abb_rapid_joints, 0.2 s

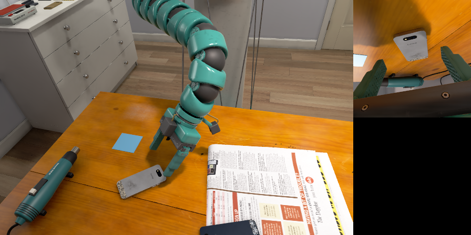R joints 10 32 -27 -1 -33 -30 92, 793 11 811, 42 -46 -79, 74 67 0, 88. Torso joints 510. Camera 1166 227 1316, -69 -29 -66, -31 95 -10
MoveAbsJ [9.6,32.3,-27.2,-1.3,-32.7,-30.1,92.4], vmax, fine, tool0;
g_MoveTo 88.0;
Set_torso [510.2];

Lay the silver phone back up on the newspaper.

MoveAbsJ [8.8,32.2,-25.8,-1.8,-33.2,-29.2,91.7], vmax, fine, tool0;
